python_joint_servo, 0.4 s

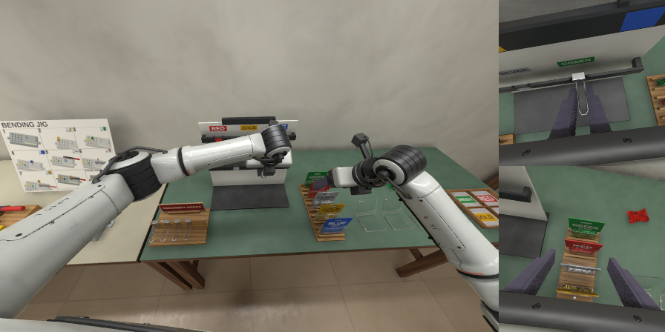R joints 33 37 -30 113 -143 92 29, 539 -225 911, 50 8 -86, 17 -99 0, 93. L joints 71 7 -79 80 -138 90 78, 581 9 901, 45 9 -89, 16 -99 -1, 17. Torso joints 385. Base. Head 7 45. Camera 151 10 1357, 71 8 -70, 12 -99 0
right.servo_j([0.573, 0.644, -0.521, 1.977, -2.494, 1.604, 0.510])
right.gripper.move(0.093)
left.servo_j([1.236, 0.129, -1.372, 1.400, -2.400, 1.575, 1.358])
left.gripper.move(0.017)
torso.move(0.385)
base.move(0.000, 0.000, 0.000)
head.move(0.117, 0.779)

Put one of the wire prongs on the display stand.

left.servo_j([1.225, 0.128, -1.377, 1.391, -2.406, 1.562, 1.358])
left.gripper.move(0.028)
